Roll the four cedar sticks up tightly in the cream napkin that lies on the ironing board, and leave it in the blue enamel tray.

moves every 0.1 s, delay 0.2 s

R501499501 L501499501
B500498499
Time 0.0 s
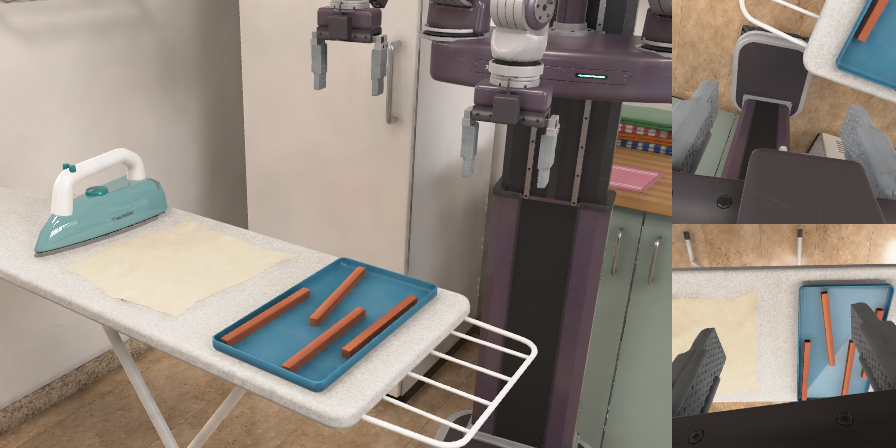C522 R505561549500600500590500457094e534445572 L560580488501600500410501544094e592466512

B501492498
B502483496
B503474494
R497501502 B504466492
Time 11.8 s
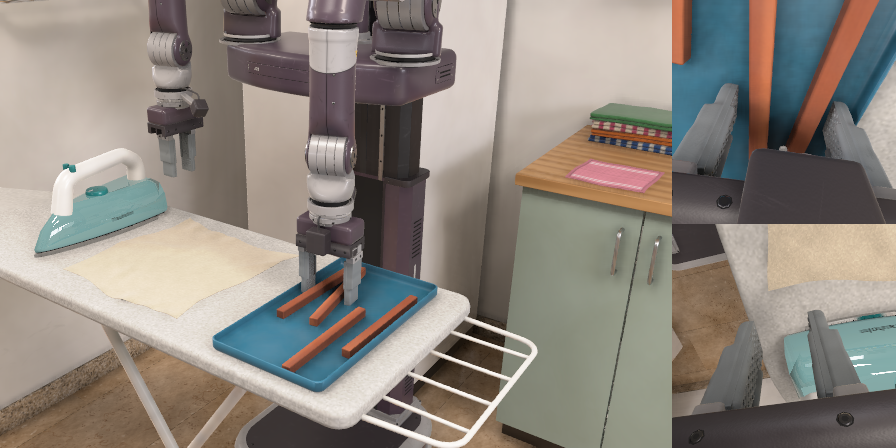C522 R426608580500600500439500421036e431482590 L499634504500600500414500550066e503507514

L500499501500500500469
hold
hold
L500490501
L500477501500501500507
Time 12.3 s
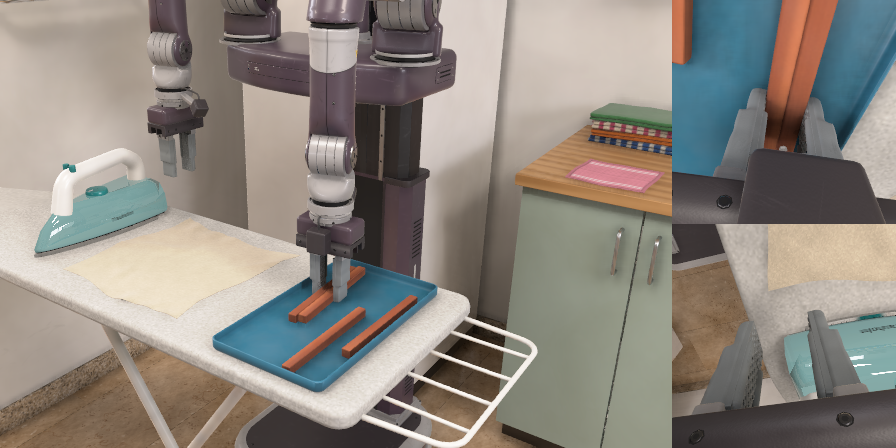C522 R426608580500600500439500421036e431482590 L499634504500600500414500550027e503507514

L491471505500507500500
L477473511500516500500
L461482516500527500500
L448493520500536500500
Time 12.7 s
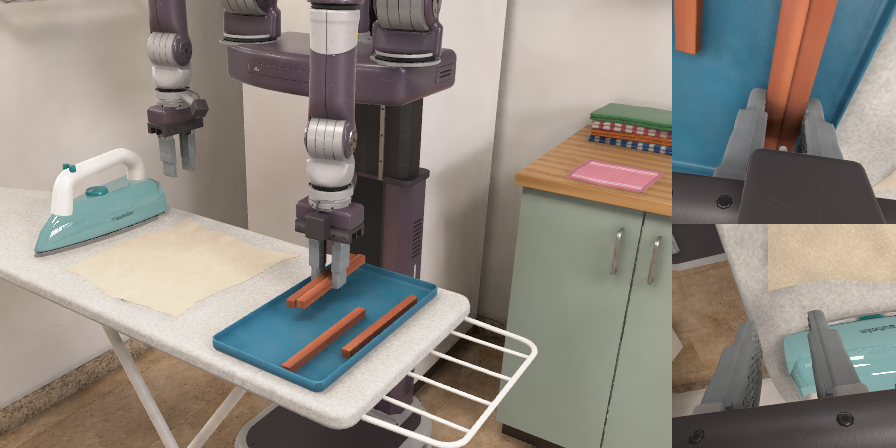C522 R426608580500600500439500421036e431482590 L495624505500600500420500560027e500498518

L440500522500541500500
L438502523500542500500
L439501524500542501500
L440501524500542501500
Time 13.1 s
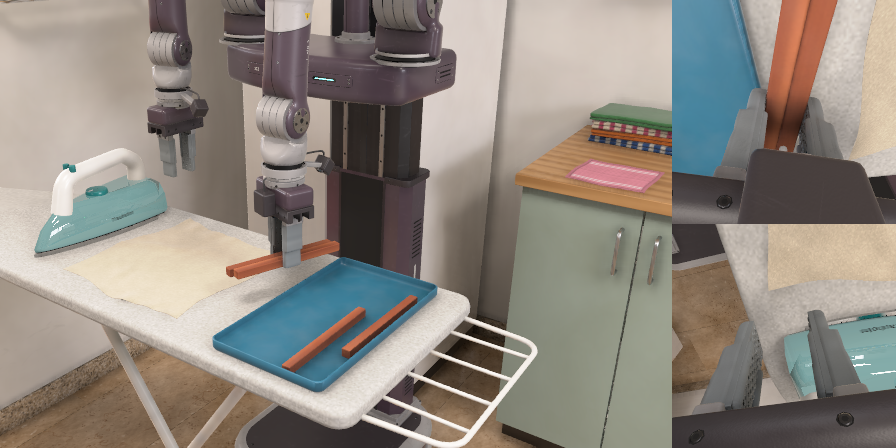C522 R426608580500600500439500421036e431482590 L475623513501600500456500590027e484498529

L440501524501542501500
L440501523501541501500
L441502522500542501500
L444503521500541502500
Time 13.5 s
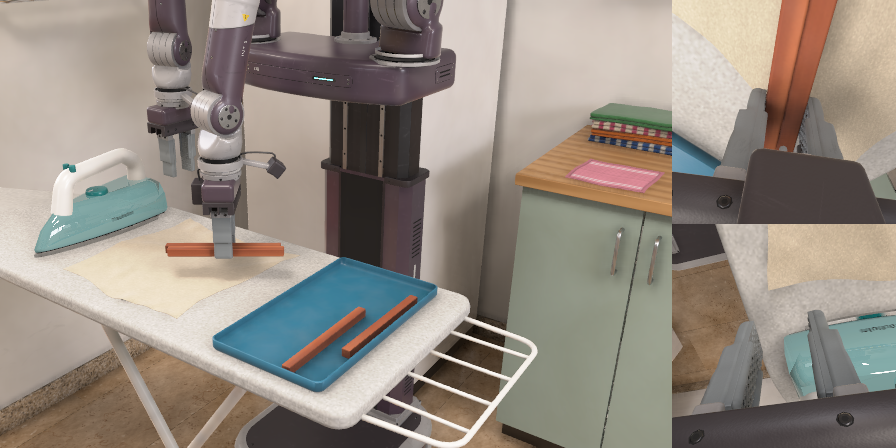C522 R426608580500600500439500421036e431482590 L447623524501600500523499597027e471503541

L459511516500529502500
L477521509500515501500
L492524504
L499520501
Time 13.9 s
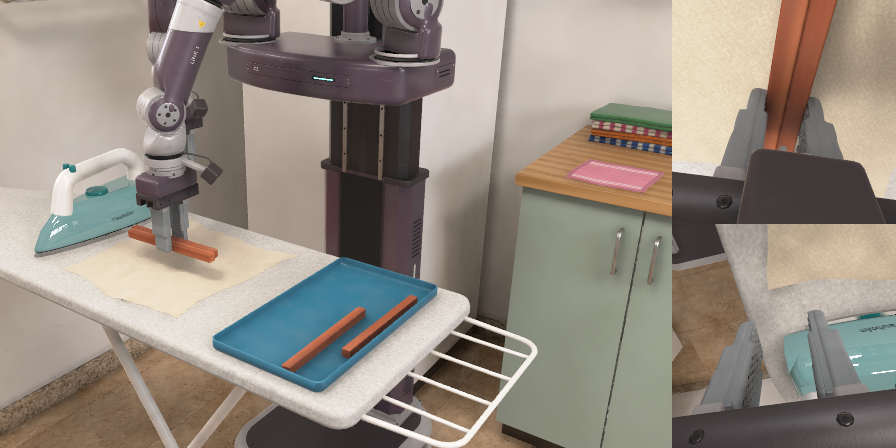C522 R425608581500600500439500421036e431482590 L429628530501600500561499579027e463512549

L501511500
L501504500500500501500
hold
hold
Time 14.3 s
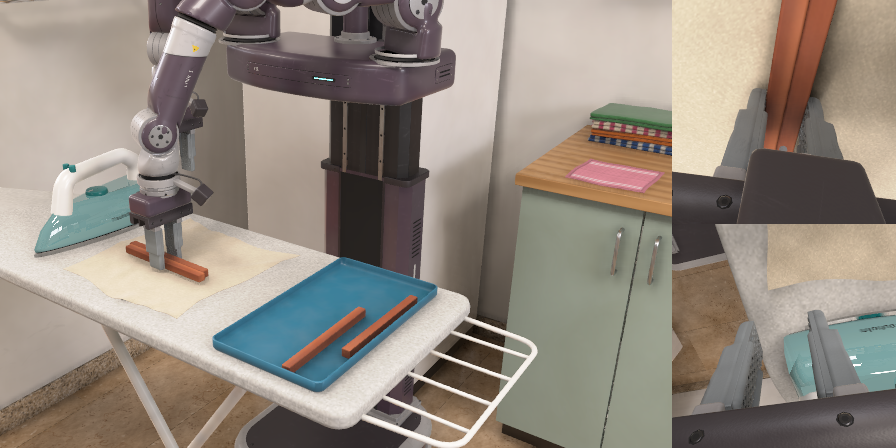C522 R426608580500600500439500421036e431482590 L429634530500600500562500579027e462518548

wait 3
L502499500
hold
hold
L501499500500500500510
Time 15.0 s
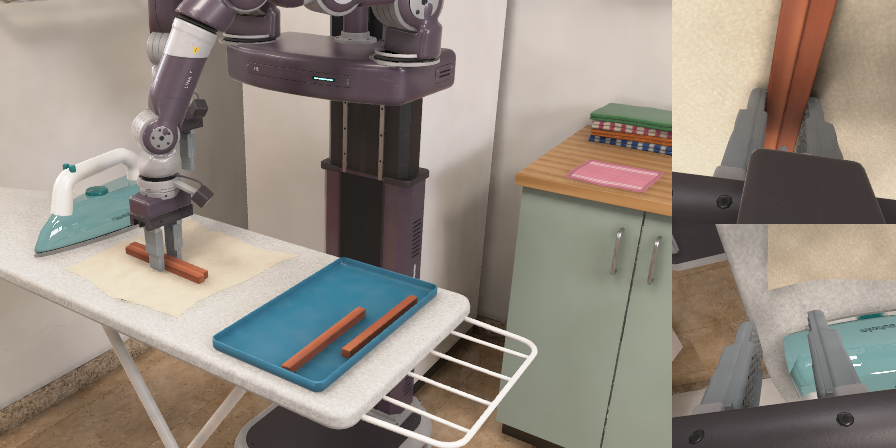C522 R426608580500600500439500421036e431482590 L429634530500600500562500579027e462518548

L501499500500500500509
L501498501
L501489501
L501477501
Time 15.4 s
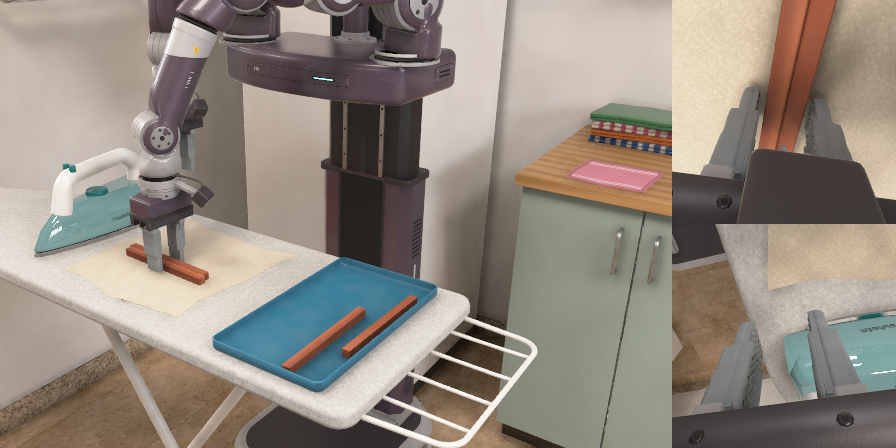C522 R426608580500600500439500421036e431482590 L429634530500600500562500579036e462517548

L509469495499496500500
L522468489499490500500
L538478479498481500500
L553491470497473499500
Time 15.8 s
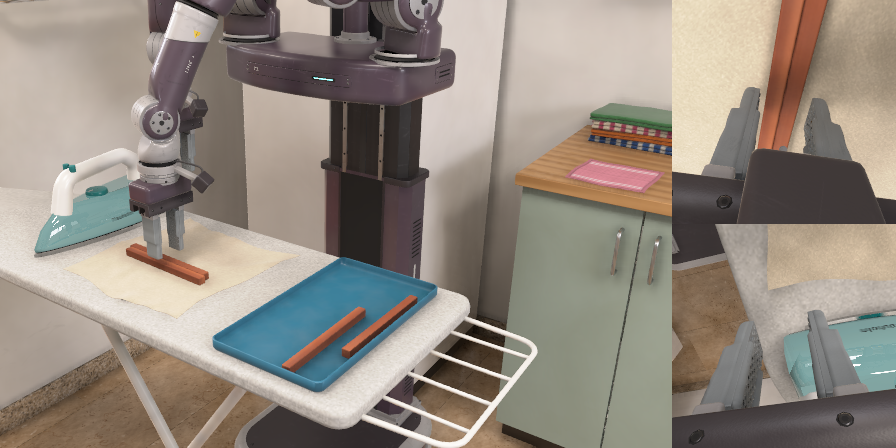C522 R426608581500600500439500421036e431482590 L431625529500600499558501581036e465506547

L562500466497469498500
L565502464497467499500
L564501465496467499500
L564501466496468498500
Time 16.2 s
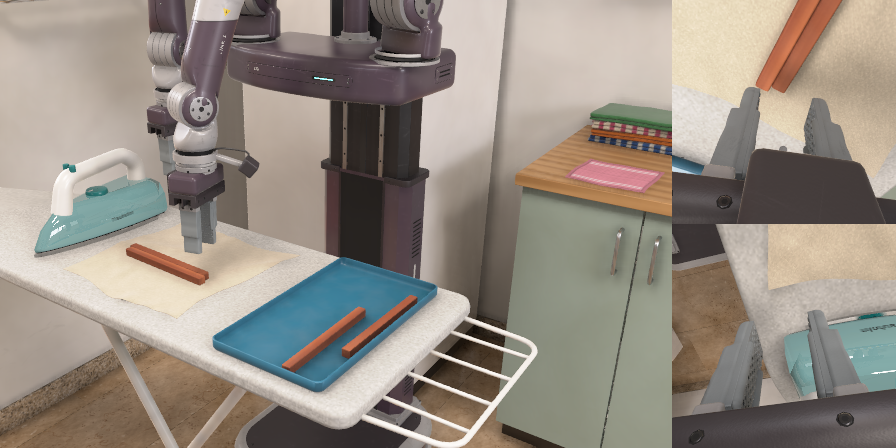C522 R426608580500600500439500421036e431482590 L453621516501600496524504597036e476500536

L563501466496468498500
L564501465496467498500
L564501465496467498500
L564500465496468498500
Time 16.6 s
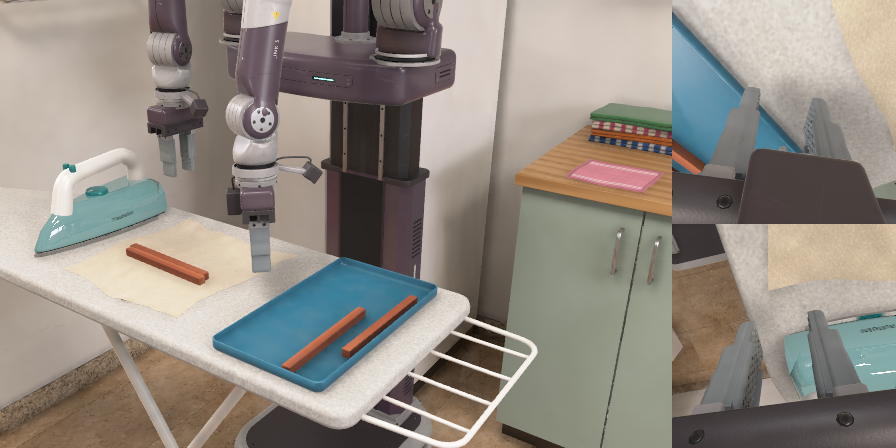C522 R426608580500600500439500421036e431482590 L479622501505600492477509597036e492499524

L563500466496468498500
L562500466495469499500
L551503472496474499500
L537506480497481498500
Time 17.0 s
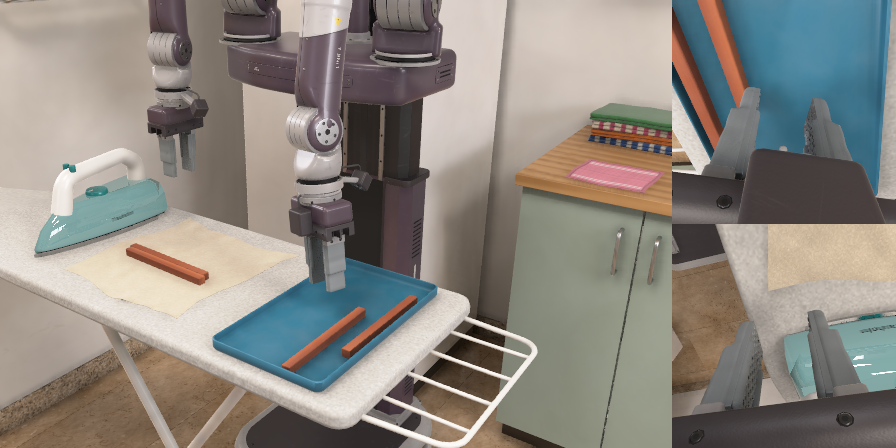C522 R426608580500600500439500421036e431482590 L505623487510599491436514576036e509500515

L522505489498489498500
L509502496499495499500
hold
hold
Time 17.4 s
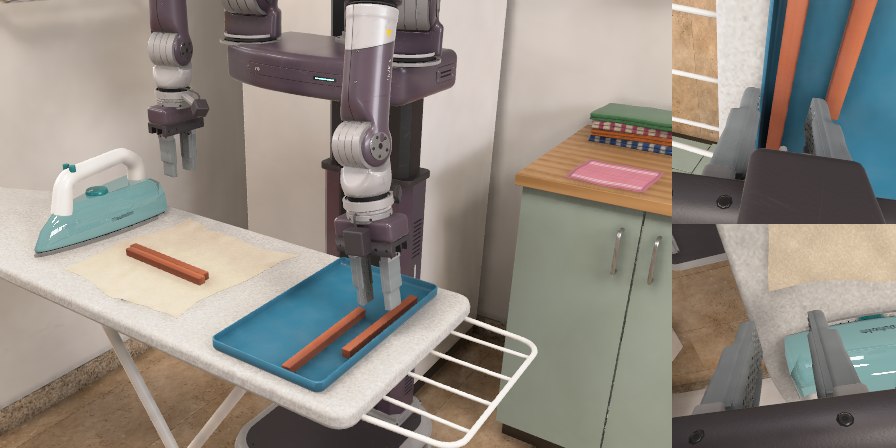C522 R426608580500600500439500421036e431482590 L518625479513599490421516559036e516504512

hold
hold
hold
L499499501
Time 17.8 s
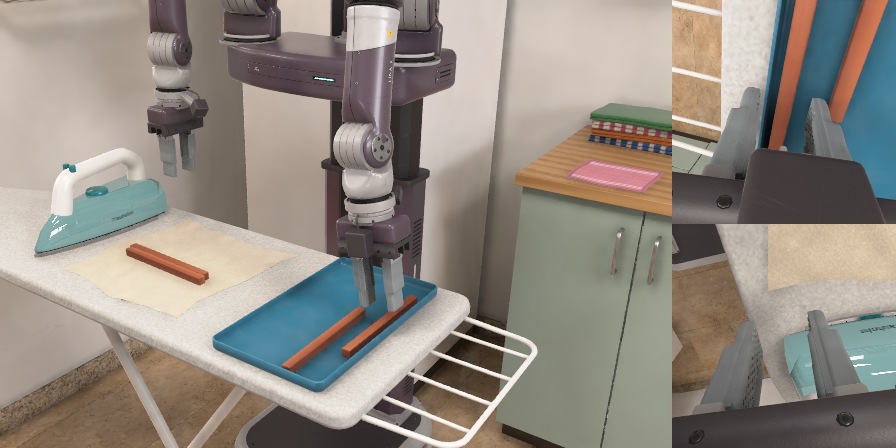C522 R426608580500600500439500421036e431482590 L518625479514599490421517558036e516504512

hold
hold
L499505503500499500477
L498510504
L499511503499499500500
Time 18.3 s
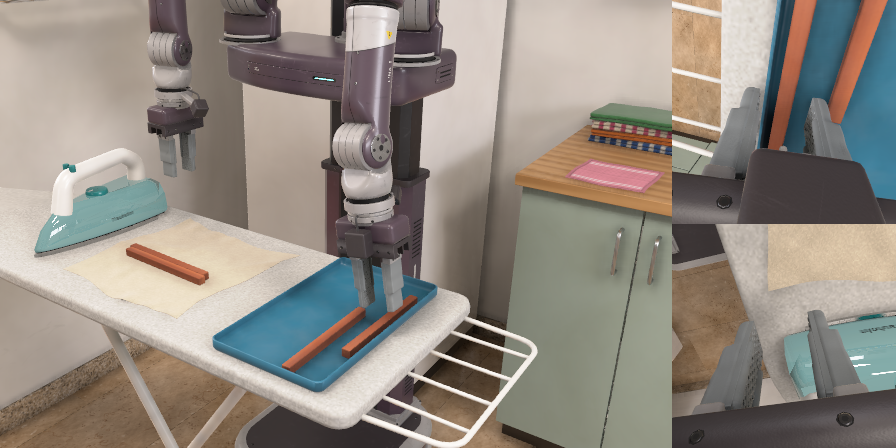C522 R426608580500600500439500421036e431482590 L518626479514599490420517558036e515504512

L499509501
L500509501
L500508502
L500504501500500500500
